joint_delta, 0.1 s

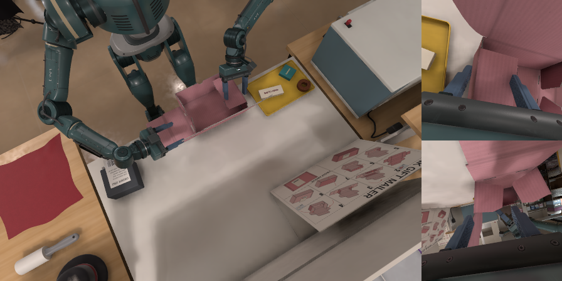R joints 51 41 -60 80 130 -65 99, 488 -85 948, -10 93 -36, -100 -10 3, 69. L joints 74 64 -86 126 55 -60 67, 461 194 955, 50 -24 -83, -9 -97 22, 70. Torso joints 420. Base. Camera 845 -88 1826, -29 11 -95, 48 87 -4

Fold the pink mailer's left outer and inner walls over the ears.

R463539521567519534504519 L499498497497496494500499 B500500500
